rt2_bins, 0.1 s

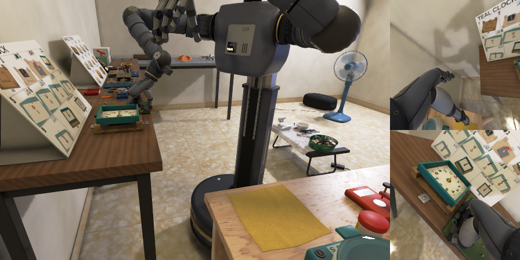R 477 -193 865, 0 0 -100, 96 -28 0, 8, tips 18 31 106, 18 63 107, 7 44 74, -10 40 66, -21 39 60. L 591 156 1153, 0 0 -100, -100 0 0, 96, tips 15 12 123, 21 -106 124, 4 -106 125, -13 -107 122, -28 -104 102. Base. Camera 946 544 1166, -67 -63 -40, -69 72 2

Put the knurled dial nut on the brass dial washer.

0 128 128 128 128 128 128 243 128 128 128 128 127 128 128 128 128 128 128 128 128 128 128 128 128 128 128 128 128 0 128 128 128 128 128 128 128 128 128 128 128 128 128 128 128 128 128 128
